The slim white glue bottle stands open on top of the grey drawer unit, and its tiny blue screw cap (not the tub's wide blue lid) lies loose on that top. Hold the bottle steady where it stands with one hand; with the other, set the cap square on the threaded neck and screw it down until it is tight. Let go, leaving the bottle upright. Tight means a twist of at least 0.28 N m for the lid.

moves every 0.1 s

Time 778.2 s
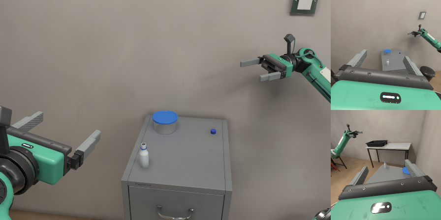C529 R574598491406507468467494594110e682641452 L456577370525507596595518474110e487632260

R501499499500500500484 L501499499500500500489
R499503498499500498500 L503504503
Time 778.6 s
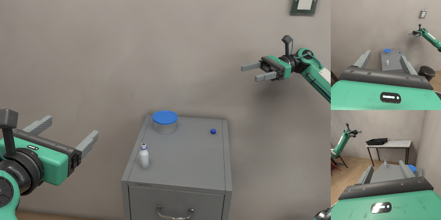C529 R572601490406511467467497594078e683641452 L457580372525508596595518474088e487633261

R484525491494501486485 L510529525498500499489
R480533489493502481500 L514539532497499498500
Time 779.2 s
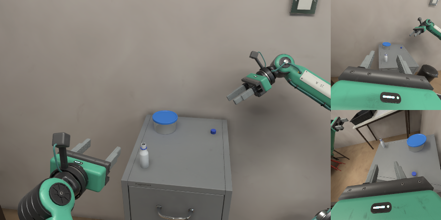C529 R558626484420552470482526595046e679633458 L466609396524514596596511474066e490641267

R483540504497511470500e472485515 L517552538495498497500
R486536511499514471500 L517551538495499497500
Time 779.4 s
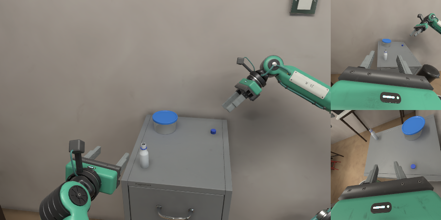C529 R554634485431568475496530595046e673630461 L469620404524517596596508475066e492645272

R489533517502516471500 L517551540494499497500
R491528525504518472500 L516549541495498497500
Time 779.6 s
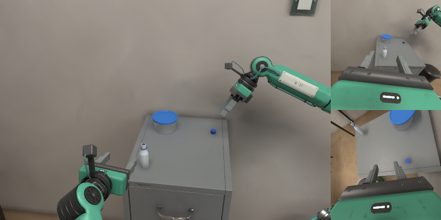C529 R552642490444582485514527595046e667626464 L473631413523521595597505475066e493649277

R494525531507519474500 L516548541495498498500
R497522534509518477500 L515543540496498498500
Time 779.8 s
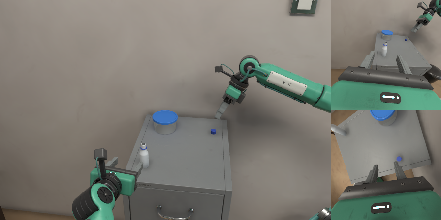C529 R551647497459591496531518593046e659622467 L476641422523523595597502476066e495652284

R499520533509516482500 L513535538497499499500
R500518526508512487500 L511527532497499499500
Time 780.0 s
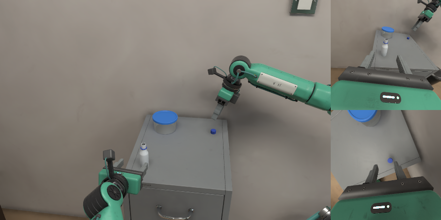C529 R550651504471595506543507590046e653619468 L478649430522525594597501477066e497655291

R501517517506508492500 L509519526
R501514510504504496500 L506512519
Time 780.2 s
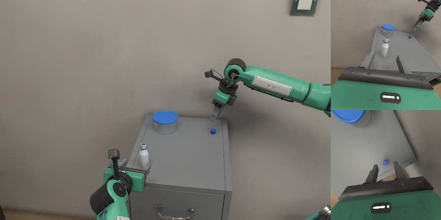C529 R550655507476597511547502588046e650618468 L480653435522526594597500477066e499657297

R501510505502502498500 L504507513
R501506502 L502504508
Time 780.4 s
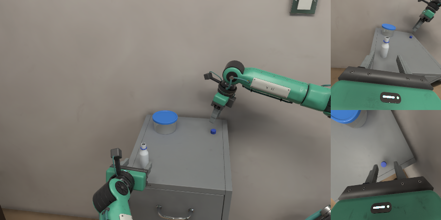C529 R550657508478597512548500588046e649618468 L480654438522526594597500477066e499658299

R500503500 L502502504
R500501499 L502501502
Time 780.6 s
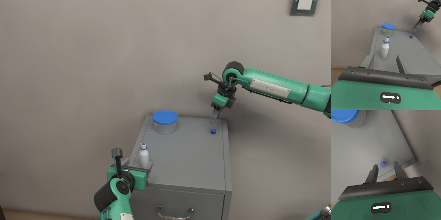C529 R550658508478597512548500588046e648618468 L480655439522526594597500477066e500658301

R501500499
hold
hold
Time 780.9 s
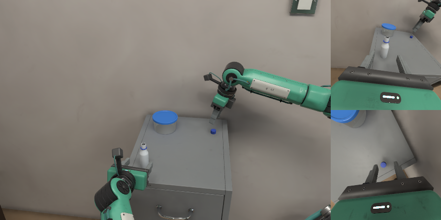C529 R550658508477597512548500588046e649618468 L481655439522526594597500477066e500658301

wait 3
R501498498 L501498499
hold
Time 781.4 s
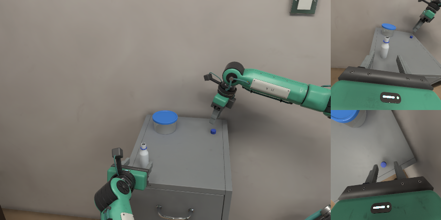C529 R550658508477597512548500588046e649618468 L481654439522526594597500477066e500658301

hold
hold
R500503496 L501502506
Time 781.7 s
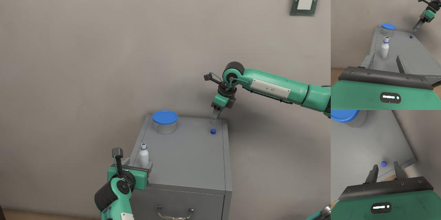C529 R550658508477597512548500588046e649618468 L481654439522526594597500477066e500658301

R500507493 L502506513
R499512493 L504508520
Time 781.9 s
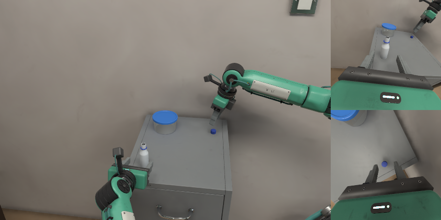C529 R550659506477597512548500588046e649619467 L481656441522526594597500477066e500658303

R500515494 L505507525
R500517495 L506507527
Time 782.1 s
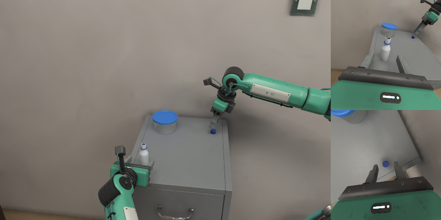C529 R550663505477597512548500588046e649621467 L482658447522526594597500477066e501659309

R500517497501500500488 L507506527500500500477
R500515499 L506505522
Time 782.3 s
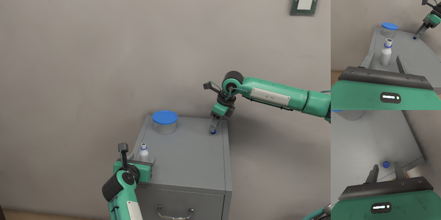C529 R550667505478597513548500588035e649623466 L483660453522526594597500477056e502659314

R500511499 L505504516
R501506499 L503502510
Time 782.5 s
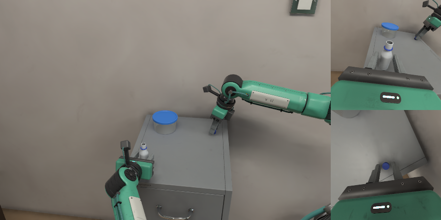C529 R550669505478597513548500588034e649623465 L484661457522526594597500477043e503659318

R501502499 L502500505
R501500499
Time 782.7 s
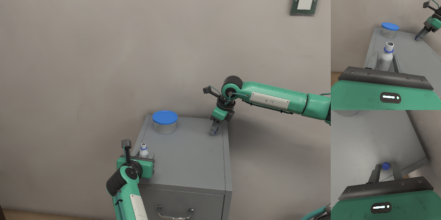C529 R550670505478597513548500588034e650624465 L484661458522526594597500477043e504659319

hold
R500499499500500500466 L500499499500500500460
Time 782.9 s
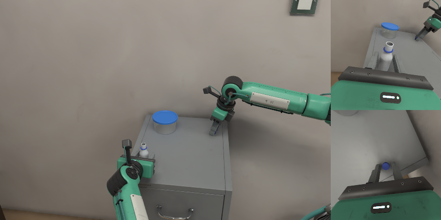C529 R550670505478597513548500588034e650624465 L484661458522526594597500477043e504659319

L500499499500500500460
L500499500500500500471
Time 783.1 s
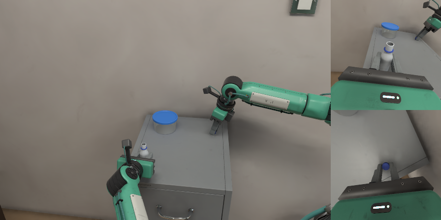C529 R550670505478597513548500588021e650624465 L484661458522526594597500477029e504659319

hold
hold
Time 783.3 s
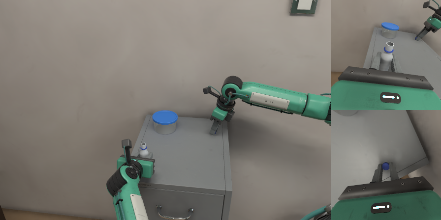C529 R550670505478597513548500588020e650624465 L484661458522526594597500477029e504659320

hold
R500488499
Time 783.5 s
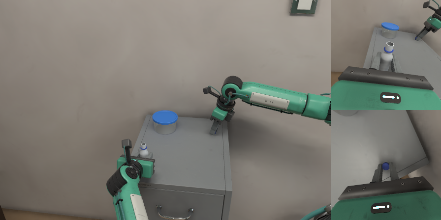C529 R550670505478597513548500588020e649624465 L484661458522526594597500477029e504659320

R500475498
R497459496500498500500
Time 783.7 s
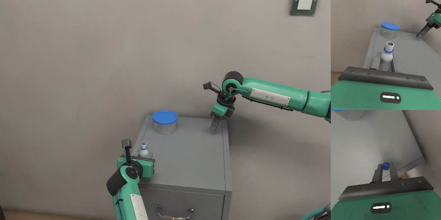C529 R549664504477597513548500588020e650622466 L484661458522526594597500477029e504659320

R492450492500496500500
R481450484500492500500e478483504
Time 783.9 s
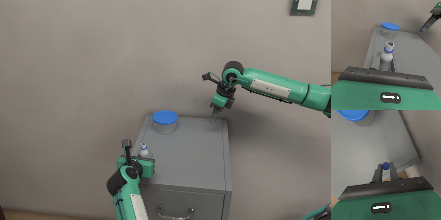C529 R547653503477597512545500589020e648618468 L484661458522526594597500477029e504659320

R470457476499489500500
R461468470500487500500
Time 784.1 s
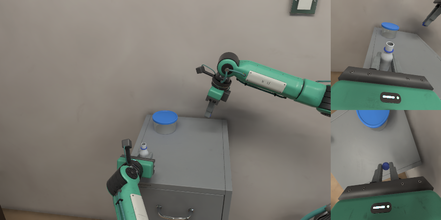C529 R540644497476597509536500593020e642615468 L484661458522526594597500477029e504659320

R457476467500485500500
R455484464500483500500
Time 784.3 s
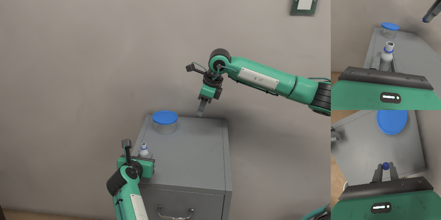C529 R531640490475597506525500597020e634612467 L484661458522526594597500477029e504659320

R454487463500483500500
R454491463500483500500 L501499499
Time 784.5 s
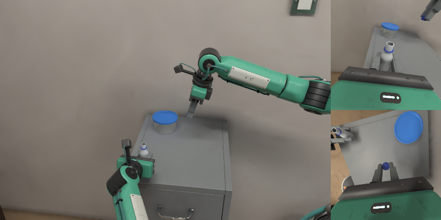C529 R521638482475597503513500599020e626609465 L484661458522526594597500477029e504659320

R454493464500483501500
R454496464500483501500
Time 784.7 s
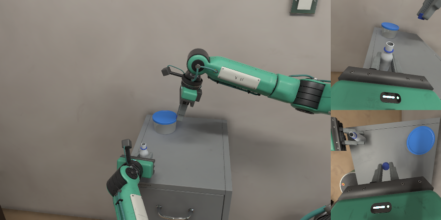C529 R511637474474597500500500600020e617607462 L484661458522526594597500477029e504659319

R454496463500483501500e454492476
R454499463500484500500
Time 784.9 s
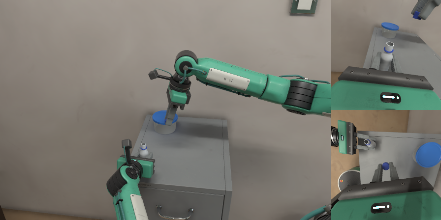C529 R501637466475597496487501599020e607605457 L484661458522526594597500477029e504659319

R455501465501486500500
R461504469501490501500
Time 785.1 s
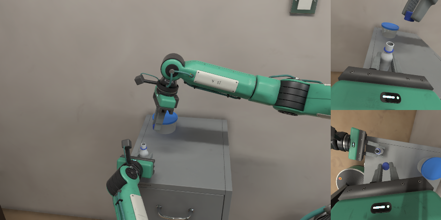C529 R491637459475597494478500598020e598602451 L484661458522526594597500477029e504659319

R468508474500492501500
R480511483500495501500
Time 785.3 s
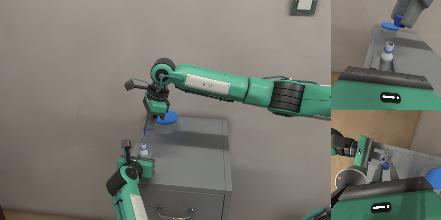C529 R485640454475597493473500596020e591600445 L484661458522526594597500477029e504659319

R489513490
R497511497500499500500
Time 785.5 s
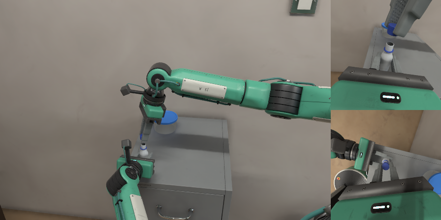C529 R483643452475597493472500596020e589601442 L484661458522526594597500477029e504659319

R500506499
R501502499
